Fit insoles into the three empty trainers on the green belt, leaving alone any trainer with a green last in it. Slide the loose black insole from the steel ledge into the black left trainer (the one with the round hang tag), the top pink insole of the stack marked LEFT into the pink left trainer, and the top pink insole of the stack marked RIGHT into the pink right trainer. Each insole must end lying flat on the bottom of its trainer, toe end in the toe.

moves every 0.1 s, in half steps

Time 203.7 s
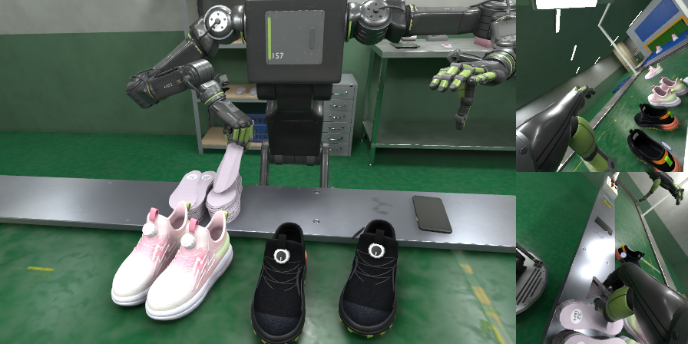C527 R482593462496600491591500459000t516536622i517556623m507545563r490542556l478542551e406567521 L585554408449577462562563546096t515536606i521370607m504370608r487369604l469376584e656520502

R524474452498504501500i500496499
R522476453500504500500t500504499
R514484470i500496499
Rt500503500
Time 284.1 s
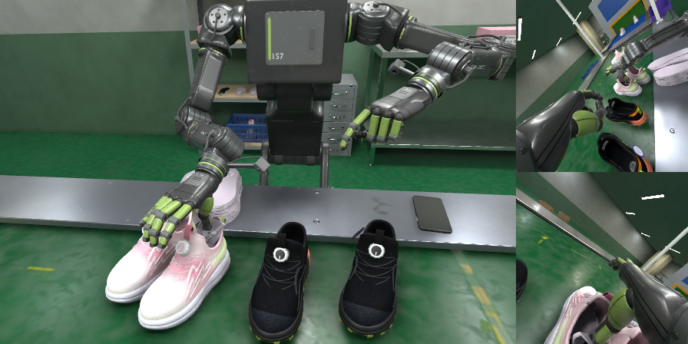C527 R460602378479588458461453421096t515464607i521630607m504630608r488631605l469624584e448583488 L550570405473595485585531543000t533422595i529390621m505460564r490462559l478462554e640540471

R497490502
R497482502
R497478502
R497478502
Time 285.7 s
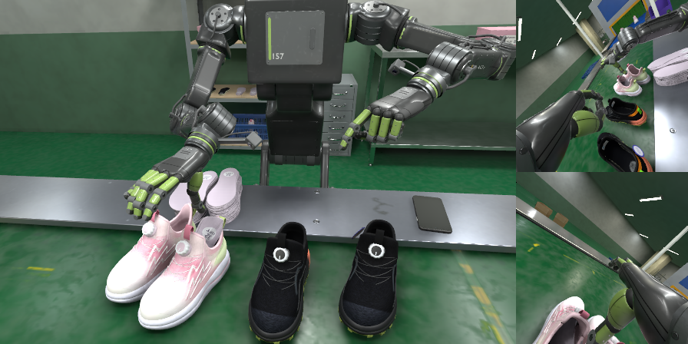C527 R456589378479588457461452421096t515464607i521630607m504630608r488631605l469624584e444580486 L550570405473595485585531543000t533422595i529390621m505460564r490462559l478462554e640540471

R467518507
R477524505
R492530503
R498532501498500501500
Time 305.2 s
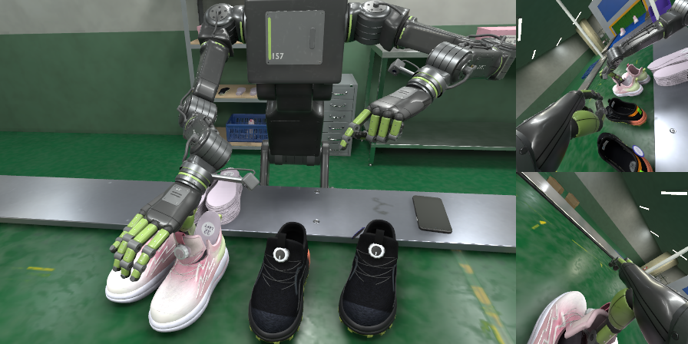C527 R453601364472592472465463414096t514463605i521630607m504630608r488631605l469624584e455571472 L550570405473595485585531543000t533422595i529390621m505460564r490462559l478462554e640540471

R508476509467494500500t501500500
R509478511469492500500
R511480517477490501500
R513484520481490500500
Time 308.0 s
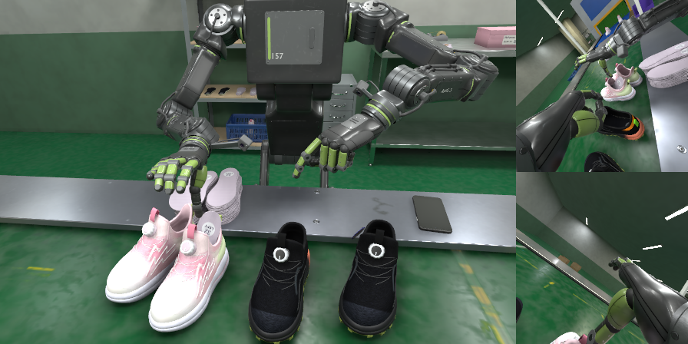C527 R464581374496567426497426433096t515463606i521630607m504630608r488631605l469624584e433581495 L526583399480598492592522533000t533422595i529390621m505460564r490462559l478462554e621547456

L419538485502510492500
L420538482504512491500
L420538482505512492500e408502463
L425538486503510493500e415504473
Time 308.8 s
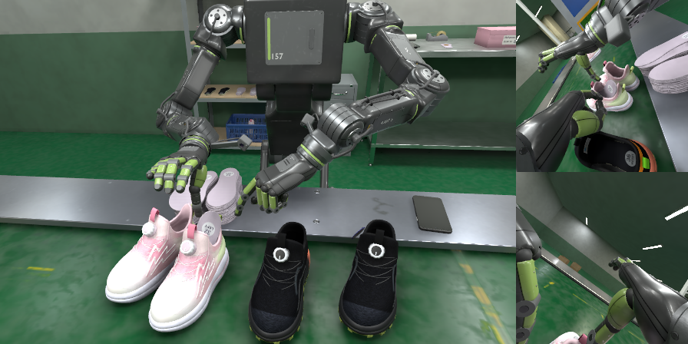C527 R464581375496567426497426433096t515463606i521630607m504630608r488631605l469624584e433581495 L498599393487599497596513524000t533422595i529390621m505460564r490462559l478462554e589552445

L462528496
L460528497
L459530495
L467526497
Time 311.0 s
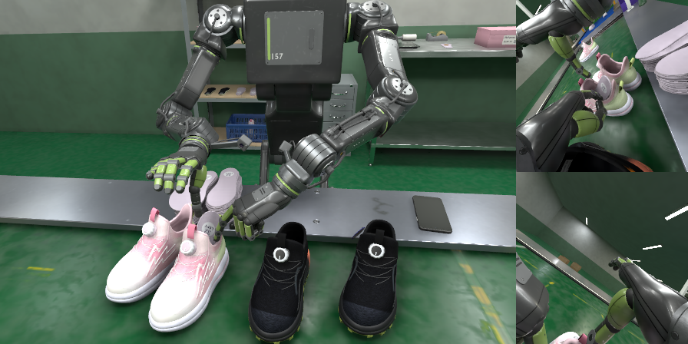C527 R464581374496567426497426433096t515463606i521630607m504630608r488631605l469624584e433581495 L488611391487599497596514524000t533422595i529390621m505460564r490462559l478462554e573557447

hold
L502500503
L502506503
L502510503
L504510502
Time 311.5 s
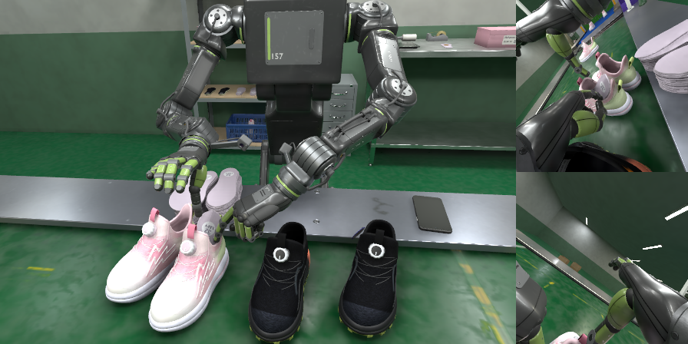C527 R464581375496567426497425433096t515463606i521630607m504630608r488631605l469624584e433581495 L488612391486599496596514524000t533422595i529389620m505460564r490462559l478462554e573558447

L504510502i500501501
hold
Li499503502
hold
L502508503i499503501
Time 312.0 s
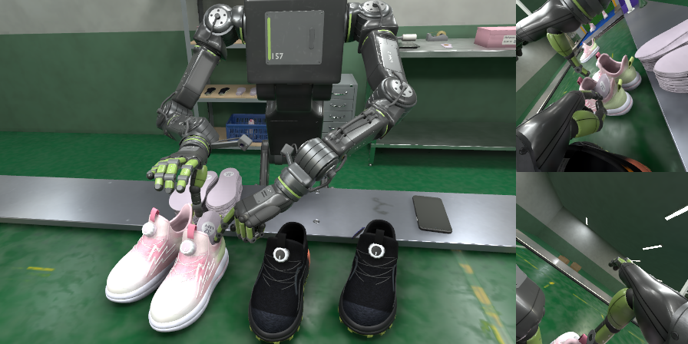C527 R464581375496567426497426433096t515463606i521630607m504630608r488631605l469624584e433581495 L488613391485599496596516524000t533422595i529389621m505460564r490462559l478462554e573559447

R500506500500498500500 L502510503
R496520498500494500500 L502512503
R494530494500492500500 Li499504502
R493532493500492500500 L502512503
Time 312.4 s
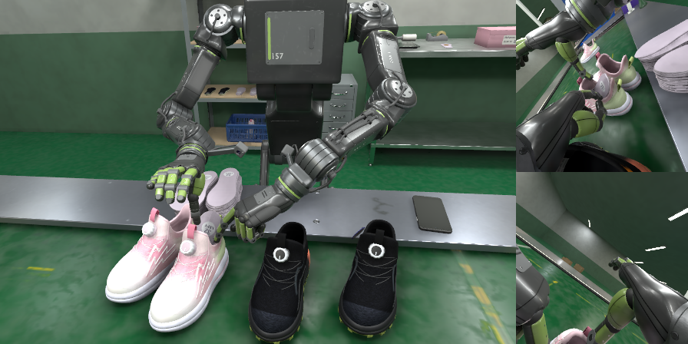C527 R463586373499567425500425433096t515463606i521630607m504630608r488631605l469624584e433581495 L488613391484599496596516524000t533422595i529388621m505460564r490462559l478462554e573559447

R496532493500492500500 Li499505502
R496534493 L502514503
R497526495
R500512500 L502514503i499505502
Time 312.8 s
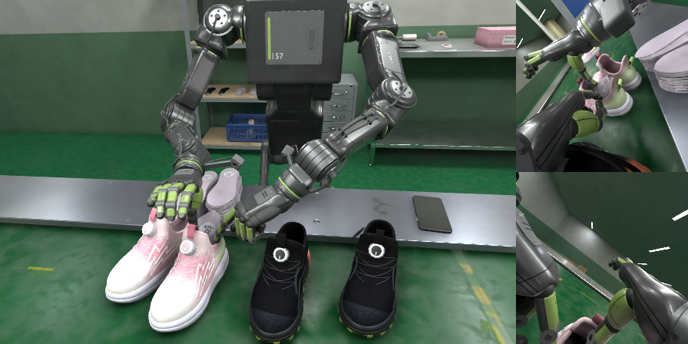C527 R463592372501567426502426433096t515463606i521630607m504630608r488631605l469624584e435583496 L488613391483599496596517524000t533422595i529389621m505460564r490462559l478462554e573559448

Rt498501500
R500498500 L502516503
Rt499501500
Rt501500500 Li498506502
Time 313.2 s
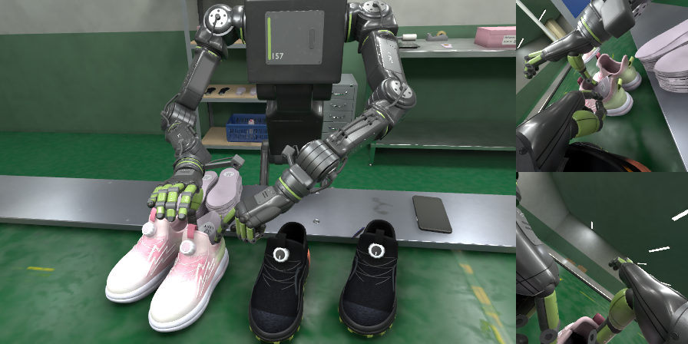C527 R463592372501567426502426433096t514464606i521630607m504630608r488631605l469624584e435583496 L488613391483598496596517524000t533422595i529389621m505460564r490462559l478462554e573559448

hold
Rt502500500
R500500500 Li498506502
hold
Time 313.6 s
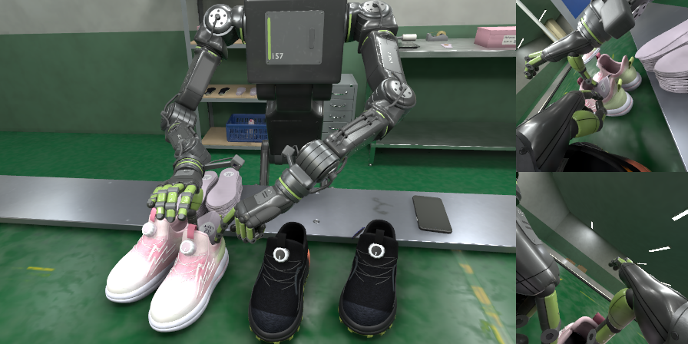C527 R463592372501567426502426433096t516464606i521630607m504630608r488631605l469624584e435583496 L488613391483598496596518524000t533422595i529390621m505460564r490462559l478462554e573559448

R500498500
hold
hold
Rt499500500 Li498506502
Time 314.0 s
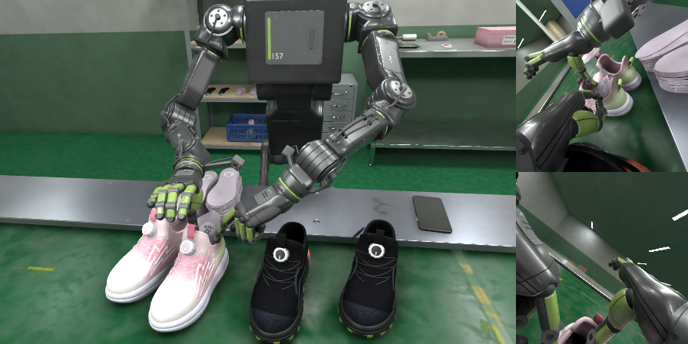C527 R463592372501567426502426433096t516464606i521630607m504630608r488631605l469624584e435583496 L488613391483598496596518524000t533422595i529390621m505460564r490462559l478462554e573559448

R500502500
R499506498
R499508498
R499508498 Li499507503
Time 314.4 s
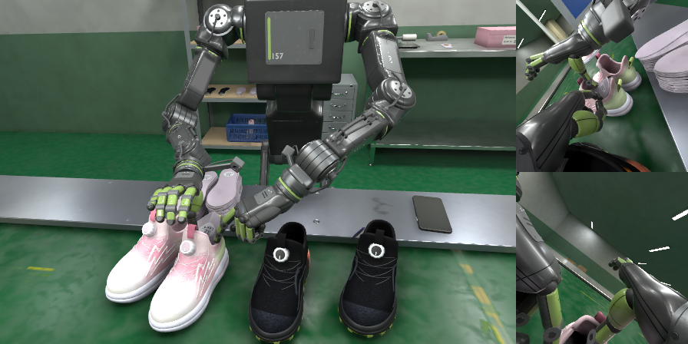C527 R463593371501567426502426433096t515464606i521630607m504630608r488631605l469624584e436583496 L488613391483598496596517524000t533422595i529390621m505460564r490462559l478462554e573559448

R499510498
R496512498
R495514496
R495512496
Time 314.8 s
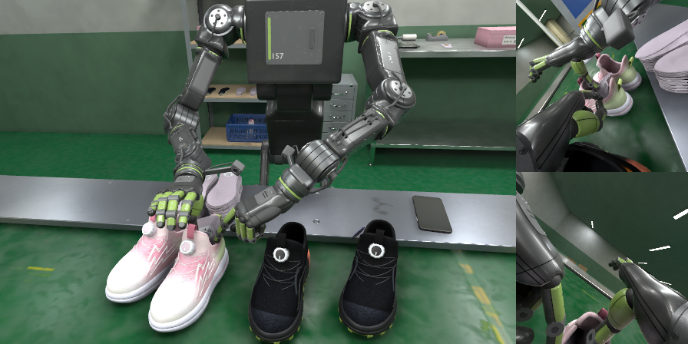C527 R463596371501567426502426433096t517463606i521630607m504630608r488631605l469624584e437584495 L488613391483598496595518524000t533422595i529389621m505460564r490462559l478462554e573559448

R496510498t498501501
R496508498t497501501 Li498508503
R497508499
R497510502
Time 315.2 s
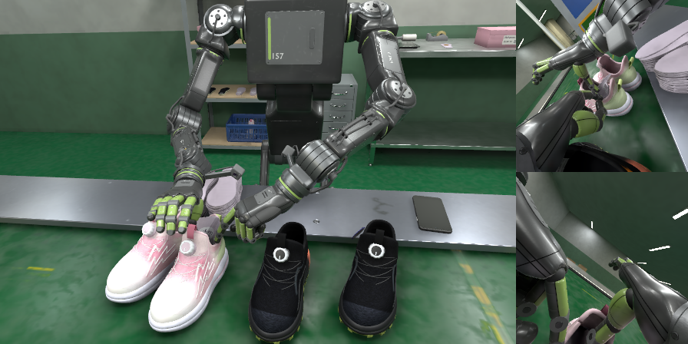C527 R462598370501567426502426433096t516464607i521630607m504630608r488631605l469624584e439585495 L488613391483598496595518524000t533422595i529390621m505460564r490462559l478462554e573559448

R497510502t496499499
R497510499
R497510499
R498510501
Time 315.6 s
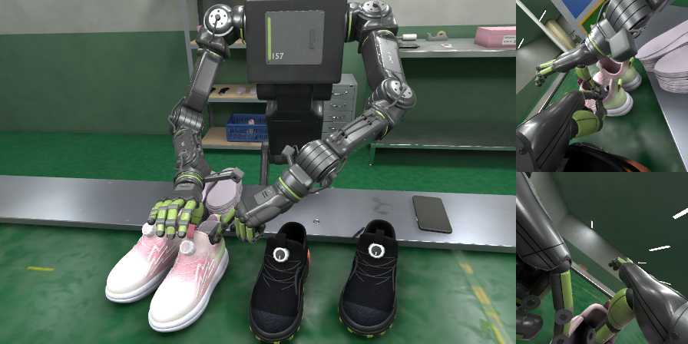C527 R462599370501567426502426433096t515464607i521630607m504630608r488631605l469624584e441585496 L488613391483598496595518524000t533422595i529390621m505460564r490462559l478462554e573559448

R498512501 Li498508502
R497514499t497498498
R496516500
R496514500
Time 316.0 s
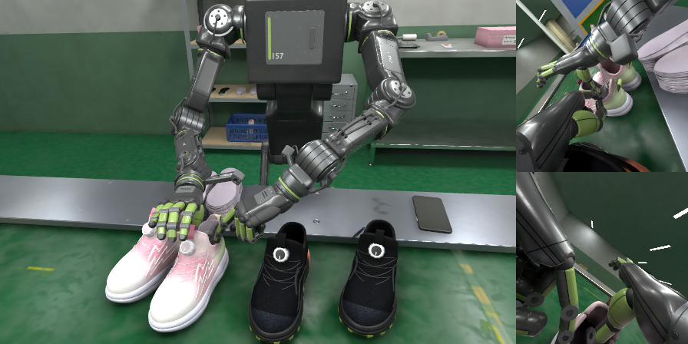C527 R463601370501567426502426433096t515465607i521630607m504630608r488631605l469624584e442586496 L488613391483598496595517524000t533422595i528389621m505460564r490462559l478462554e573559448

R496518500
R498500501500500500500 L504516502i499509503
R497500502t499497498
hold
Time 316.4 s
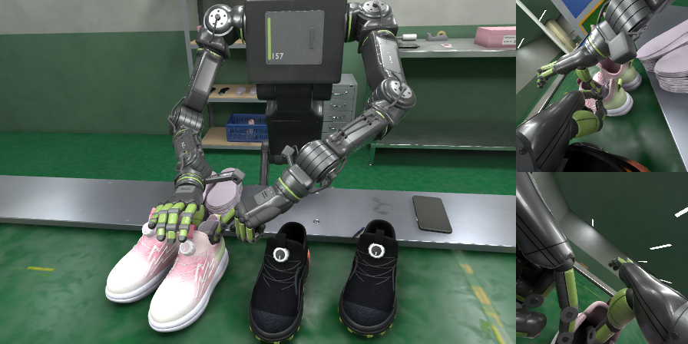C527 R462601370501568427501427432096t515465607i521630607m504630608r488631605l469624584e441585495 L488613391483598496595518524000t533422595i529390621m505460564r490462559l478462554e573559448

hold
Rt498497497
Li498509504
R497500502t498496496 Li499510504
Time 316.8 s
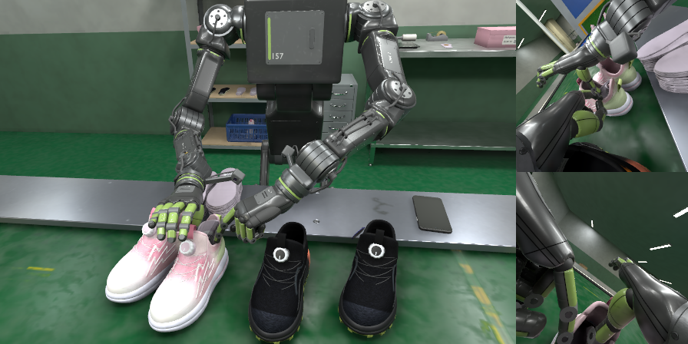C527 R462601370501568426501426433096t515464607i521630607m504630608r488631605l469624584e442586495 L488613391483598496595518524000t533422595i529390621m505460564r490462559l478462554e573559448

R497490502
R496478505 Li499509503
R498468504501498502500t497496496
R498464504503498501500 Li498509503
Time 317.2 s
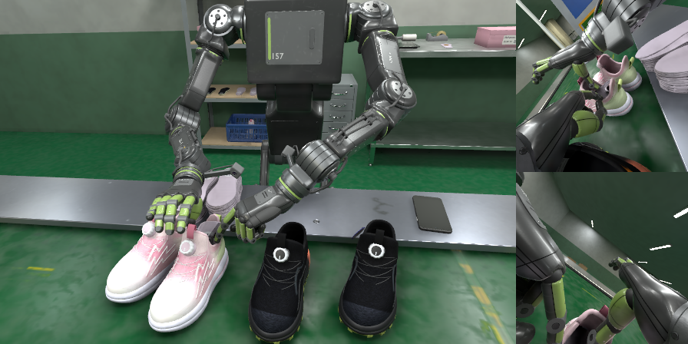C527 R462596370501568427502427432096t515463605i521630607m504630608r488631605l469624584e438584495 L488613391483598496595518524000t533422595i529390622m505460564r490462559l478462554e573559448

R499462506507502500500t497497497
R500460512514506500500t499498499
R502472515514504500500t501500501
R503490517512502500500
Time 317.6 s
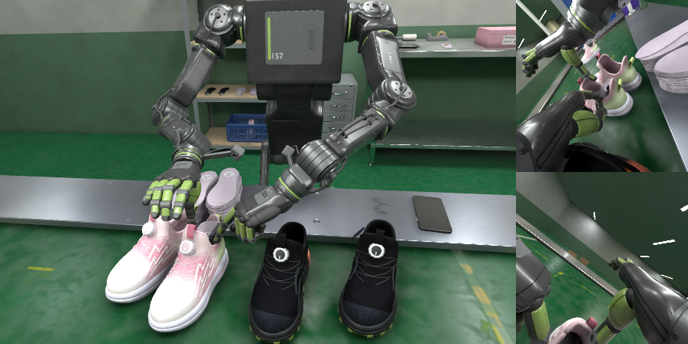C527 R462590373499574433499433426096t514463605i521630607m504630608r488631605l469624584e431578493 L488613391483598496595518524000t533422595i529390622m505460564r490462559l478462554e573559448

R504498514507500500500t502501501 Li498509502
R502498506
hold
L505518504
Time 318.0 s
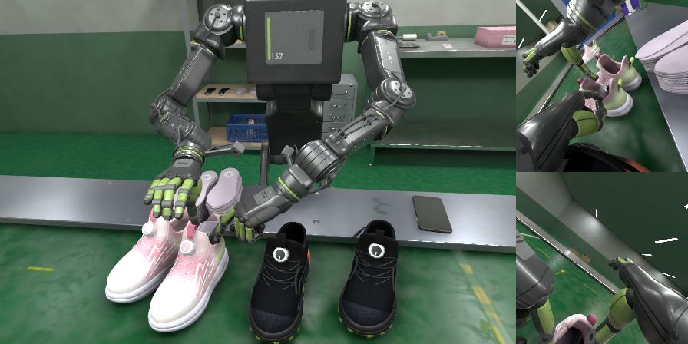C527 R462590374499576435499435424096t515464606i521630607m504630608r488631605l469624584e429577493 L487613391483598496595518524000t533422595i529390621m505460564r490462559l478462554e573559448

Li499510503
hold
hold
R503498501
Li498511504
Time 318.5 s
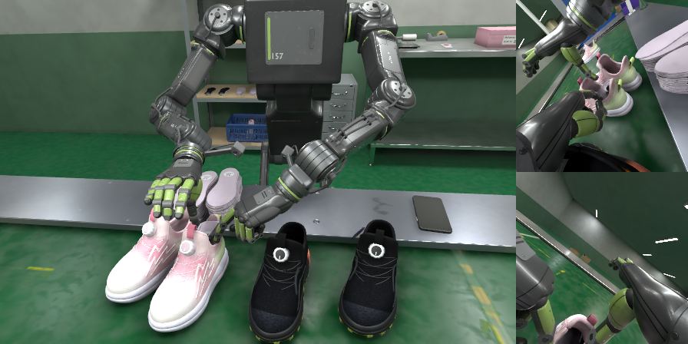C527 R462590374499576435499435424096t515464606i521630607m504630608r488631605l469624584e429577493 L487613391483598496595518524000t533422595i529390621m505460564r490462559l478462554e573559448

hold
hold
R505506504 Li499510503
R509512506 Li499509503
